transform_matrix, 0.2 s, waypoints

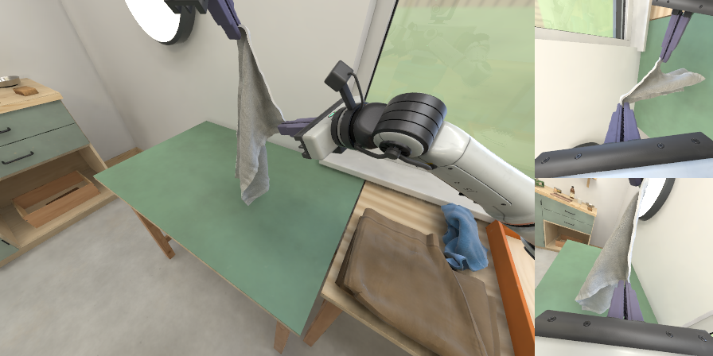R 573 -42 320, 77 50 -40, 62 -73 28, 3. L 604 63 504, 76 -21 -61, -59 16 -79, 3. Base. Head 0 41. Camera 154 0 531, 75 0 -66, 0 -100 0
right matrix: 0.152 0.618 0.771 0.573 0.460 -0.735 0.499 -0.042 0.875 0.279 -0.396 0.320; gripper: 0.003
left matrix: -0.261 -0.594 0.761 0.604 -0.965 0.158 -0.208 0.063 0.003 -0.789 -0.615 0.504; gripper: 0.003
base: 0.000 0.000 0.000
head: 0.001 0.720

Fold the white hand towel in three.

right matrix: 0.127 0.640 0.757 0.567 0.532 -0.689 0.493 -0.051 0.837 0.340 -0.428 0.324; gripper: 0.000
left matrix: -0.261 -0.602 0.755 0.596 -0.965 0.157 -0.208 0.066 0.006 -0.783 -0.622 0.500; gripper: 0.000
